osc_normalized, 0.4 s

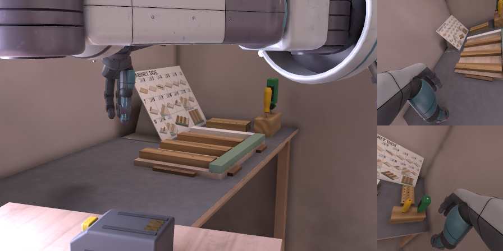R 534 -666 1153, 4 -5 -100, 97 -25 5, 66, tips 21 15 153, 30 101 155, 6 102 155. L 532 278 1064, 0 0 -100, -91 40 0, 60, tips 21 -18 154, 29 -98 155, 6 -98 154. Base. Camera -310 905 1259, 68 -70 -21, -72 -69 0

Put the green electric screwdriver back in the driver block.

done
